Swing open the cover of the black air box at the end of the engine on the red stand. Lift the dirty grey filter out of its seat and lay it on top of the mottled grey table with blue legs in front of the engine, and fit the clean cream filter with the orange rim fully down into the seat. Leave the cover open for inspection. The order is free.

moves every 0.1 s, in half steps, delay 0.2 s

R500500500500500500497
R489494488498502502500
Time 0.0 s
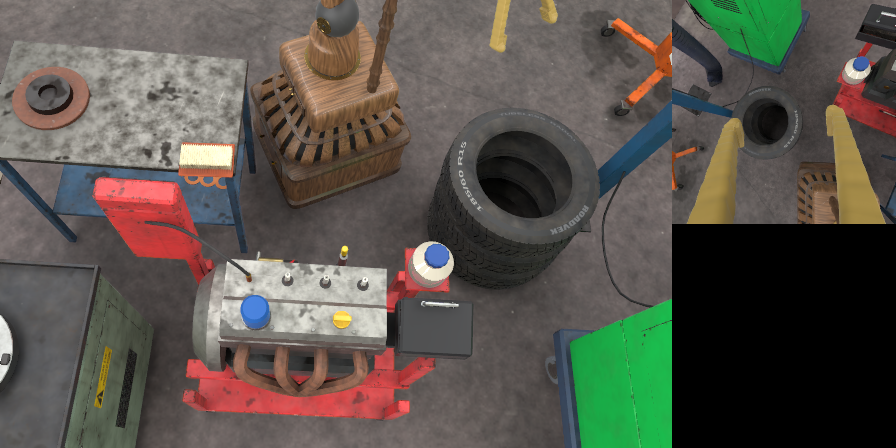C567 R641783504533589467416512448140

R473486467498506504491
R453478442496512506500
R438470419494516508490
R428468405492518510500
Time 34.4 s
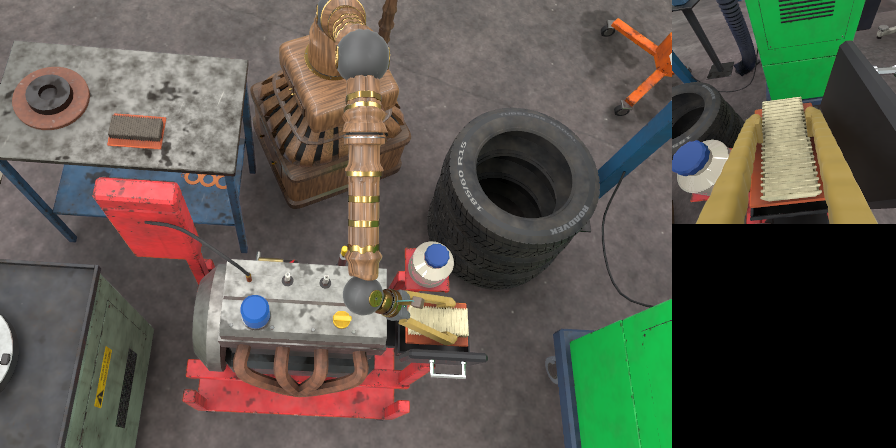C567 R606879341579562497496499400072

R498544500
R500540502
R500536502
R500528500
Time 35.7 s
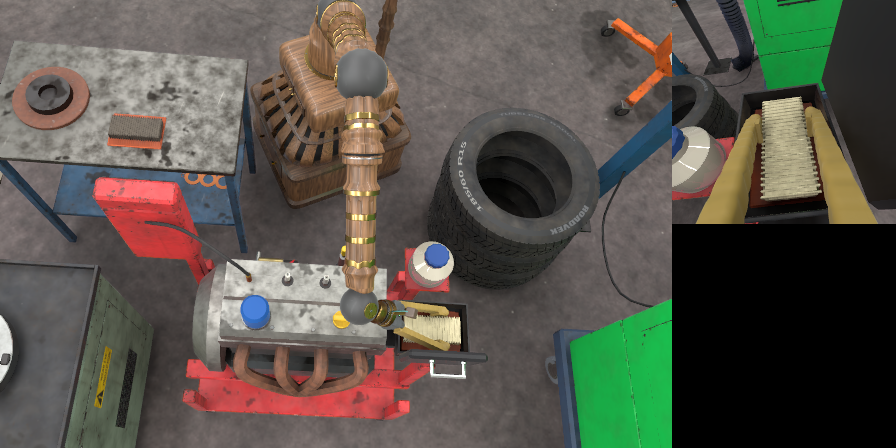C567 R606897340579562497496499400072

R500500500500500500500
hold
hold
hold
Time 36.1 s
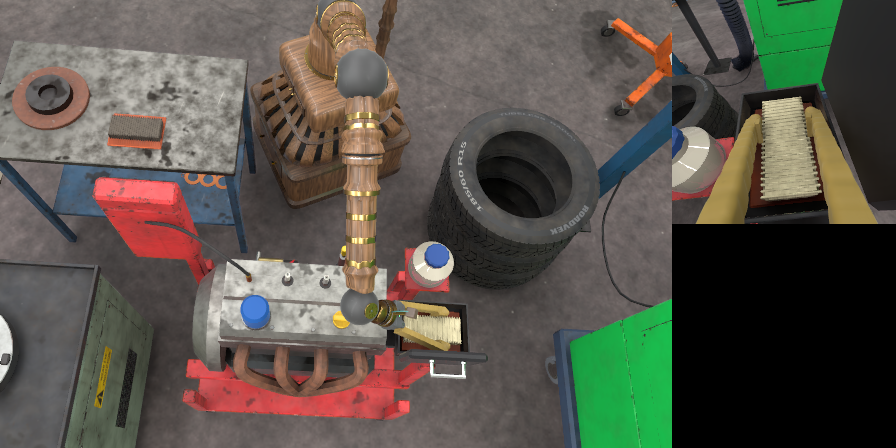C567 R606897340579562497496499400073

hold
hold
R494486502
R484466503
R476446503
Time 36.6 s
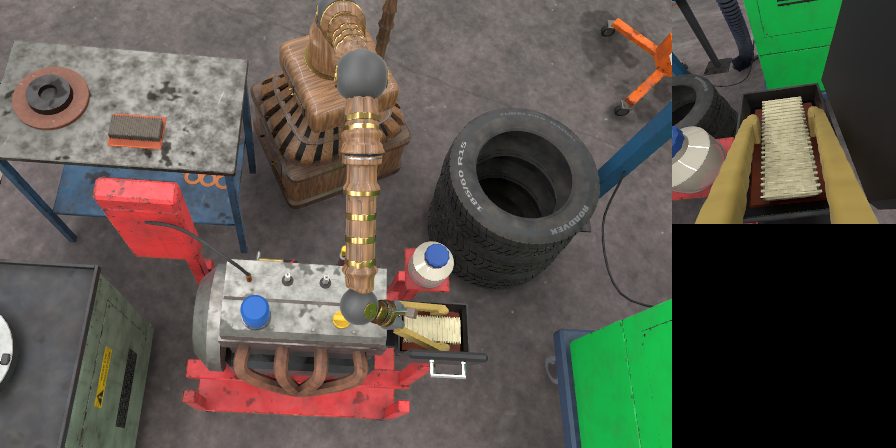C567 R606897340579562497496499400083

R472434503500500500510
R464422510
R455420520500500500522
R449418526
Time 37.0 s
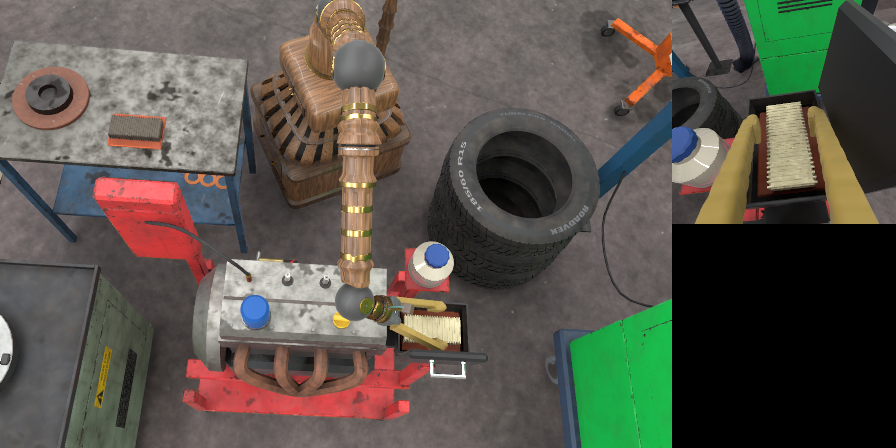C567 R601887341579562496496499400083

R449420530502500500527
R455432528
R467450522
R482472511500498500500
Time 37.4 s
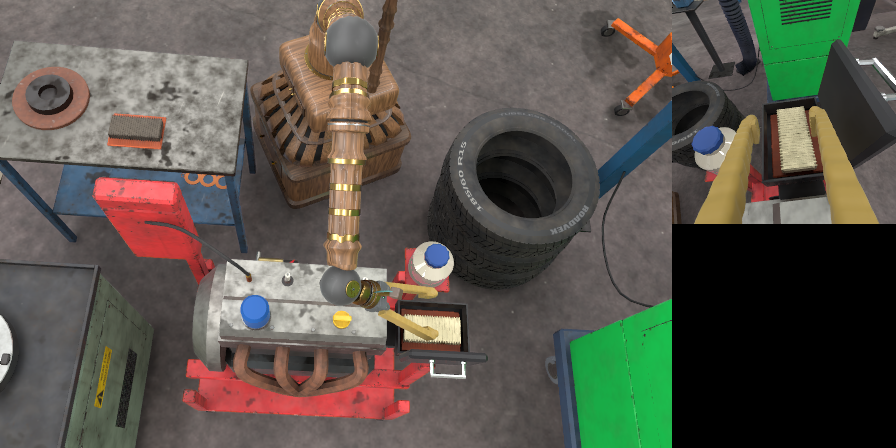C567 R591869346579562496495499400090

R494488504
hold
hold
hold
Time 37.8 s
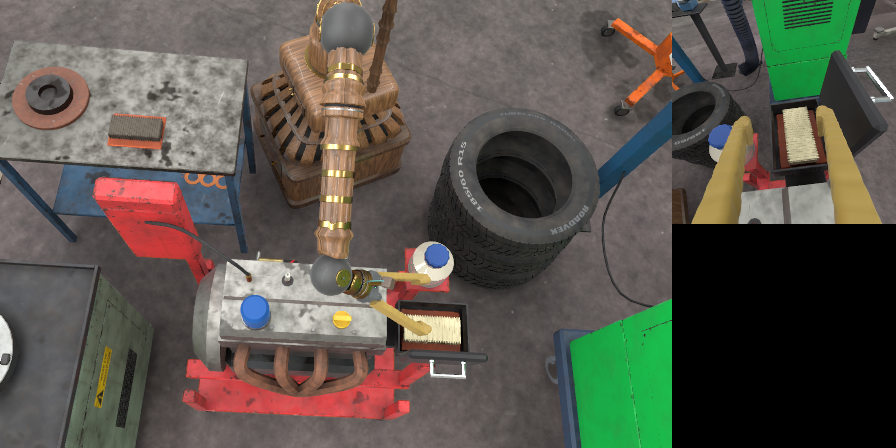C567 R586862349579562496496500400110

hold
hold
hold
hold
hold
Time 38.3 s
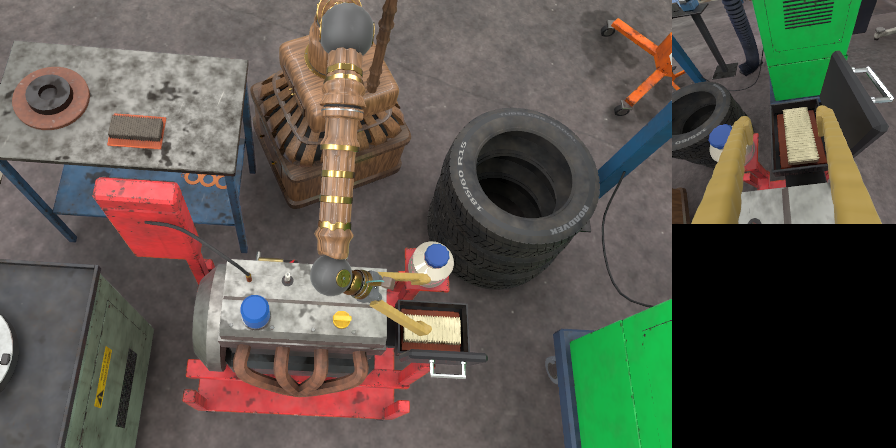C567 R586862349579562497496500400110

hold
hold
hold
hold
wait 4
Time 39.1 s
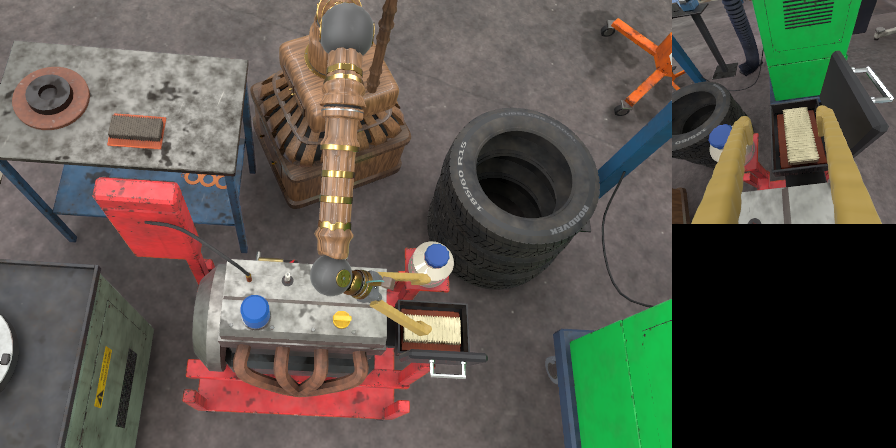C567 R586862349579562497496500400110

done
